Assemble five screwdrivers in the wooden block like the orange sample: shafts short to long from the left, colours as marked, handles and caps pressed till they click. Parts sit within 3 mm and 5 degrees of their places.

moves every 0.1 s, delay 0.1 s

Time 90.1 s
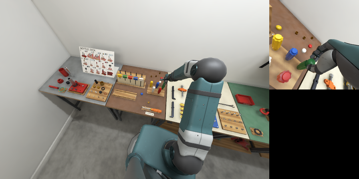C558 R575688384499600494520506598020t515529624i521565625m504565625e562564304 E525558

R500506500
hold
hold
Rt500504499i500497499m500498499
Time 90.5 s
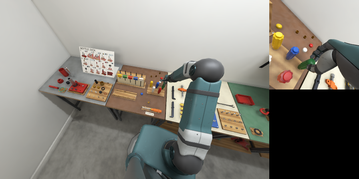C558 R575690384499600495520505598020t515529624i521565625m504565625e562566305 E525558

Rt500499500i500499500m500499500
Rt500498500i500502500m500502500
Rt500496500i500505500m500505500
Rt500495500i500507500m500507500
Rt500495500i500504500m500505500
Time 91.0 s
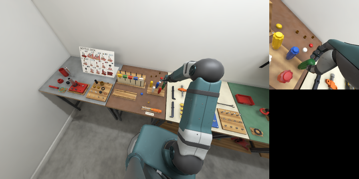C558 R575690384499600495520505598025t515527624i522567625m504566625e562566305 E525558

Rt500497500
hold
hold
hold
